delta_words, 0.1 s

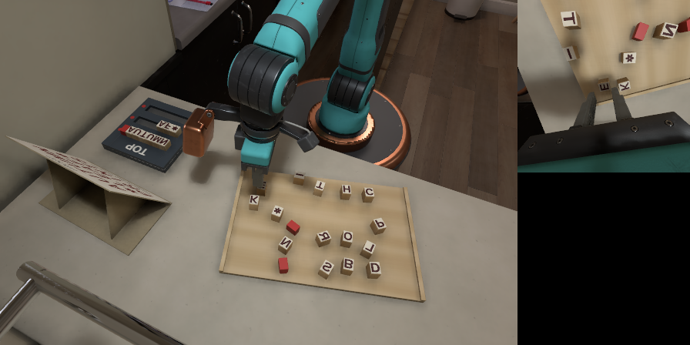R 11 518 400, 0 100 0, -21 0 -98, 29. Camera 1363, 1 79 61, 100 -2 0

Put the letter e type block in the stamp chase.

R right 2 down 2 near 2 tipaway 0
